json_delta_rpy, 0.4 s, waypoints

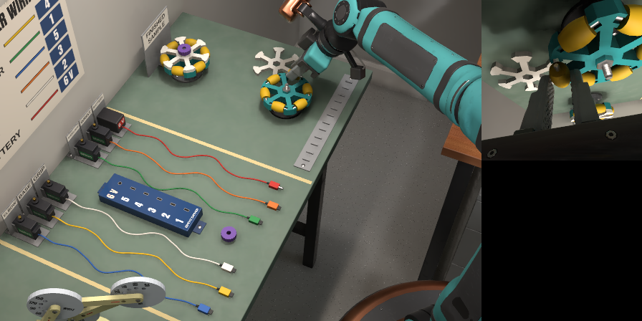R 594 -192 68, 54 15 -83, -26 97 0, 19. Camera -41 738 1164, 41 -47 -78, -78 -63 -2

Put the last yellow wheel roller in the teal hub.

{"arm": {"position": {"x": 0.1, "y": 0.0, "z": -9.6}, "rotation": {"roll": -0.3, "pitch": 0.4, "yaw": 0.0}, "grip": 0.00}}
